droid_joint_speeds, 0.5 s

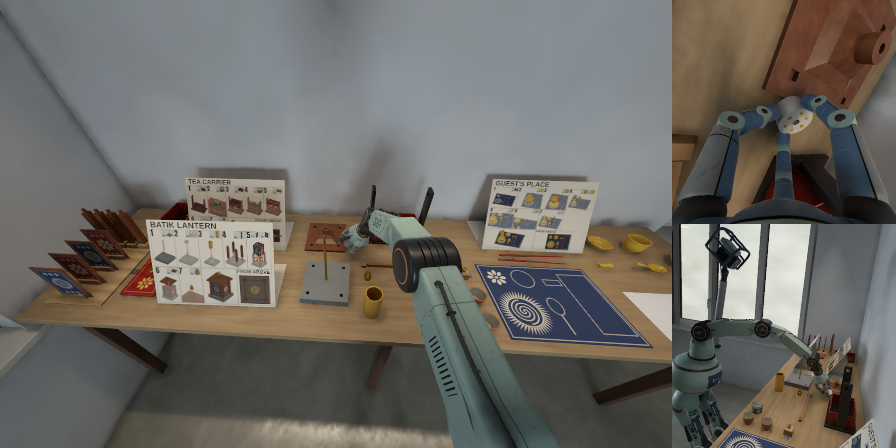R joints -9 68 48 22 34 -3, 750 187 830, 38 29 -88, 92 -11 37, 35, tips 0 -14 147, 28 15 153, -28 15 153. Torso joints 291. Base. Head 3 41. Camera 55 214 1551, 75 4 -66, 5 -100 0

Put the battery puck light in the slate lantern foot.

[0.00, -0.11, 0.05, -0.03, 0.05, 0.04, 0.86, 0.000, 0.000, 0.000, 0.000, 0.000, 0.000, 0.000, 0.000, 0.000, 0.000, 0.000, 0.000, 0.000, 0.00, 0.00]
